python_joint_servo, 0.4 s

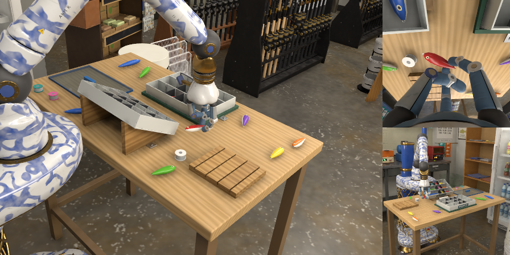R joints 19 36 -8 99 8 43 -1, 506 -201 61, 4 0 -100, 86 -50 4, 21, tips 0 28 102, 13 6 147, -12 6 147. Torso joints 503. Base. Camera -226 -800 647, 64 56 -53, 68 -73 6
arm.servo_j([0.331, 0.627, -0.137, 1.735, 0.147, 0.752, -0.019])
arm.gripper.move(0.021)
arm.move_thumb(0.000, 0.028, 0.102)
arm.move_index(0.013, 0.006, 0.147)
arm.move_middle(-0.012, 0.006, 0.147)
torso.move(0.503)
base.move(0.000, 0.000, 0.000)

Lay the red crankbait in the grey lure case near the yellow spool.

arm.servo_j([0.356, 0.637, 0.039, 1.585, 0.139, 0.907, -0.335])
arm.gripper.move(0.006)
arm.move_index(0.008, 0.005, 0.145)
arm.move_middle(-0.008, 0.005, 0.145)
